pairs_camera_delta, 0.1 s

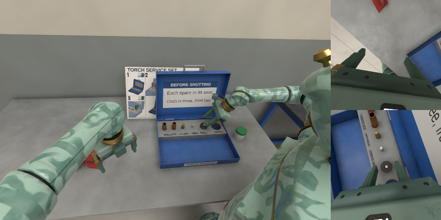R 223 56 833, -59 57 58, -2 -73 69, 47. L -162 168 537, -5 73 69, 75 -42 50, 110. Base. Camera 688, 5 -73 -69

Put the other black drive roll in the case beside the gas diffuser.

R: position x=+7 y=-8 z=-7 rotation rx=+4.6 ry=-2.7 rz=-7.7 | L: position x=+0 y=+0 z=+0 | base forward=+0 left=+0 turn_left=+0.0
